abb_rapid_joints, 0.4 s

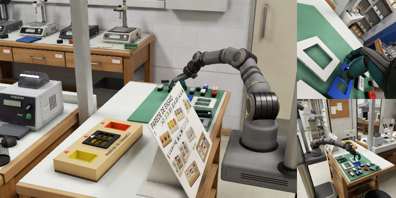R joints 70 61 37 56 -2 46 -56, 493 -410 54, 0 0 -100, 100 1 0, 36, tips 13 15 104, 18 63 105, 3 64 105. Torso joints 586. Base. Camera 29 1428 793, 30 -88 -38, -95 -32 0
MoveAbsJ [70.1,60.7,36.8,56.3,-1.6,46.3,-55.8], vmax, fine, tool0;
g_MoveTo 35.7;
Set_thumb [13.0,15.3,104.5];
Set_index [17.7,63.4,105.1];
Set_middle [3.5,63.8,105.2];
Set_torso [585.8];
Set_base [0.0,0.0,0.0];

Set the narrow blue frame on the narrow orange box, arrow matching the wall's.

MoveAbsJ [68.0,69.4,35.8,39.5,-2.1,54.6,-59.4], vmax, fine, tool0;
g_MoveTo 35.9;
Set_thumb [13.1,15.5,104.5];
Set_index [17.7,63.6,105.2];
Set_middle [3.5,63.4,105.3];
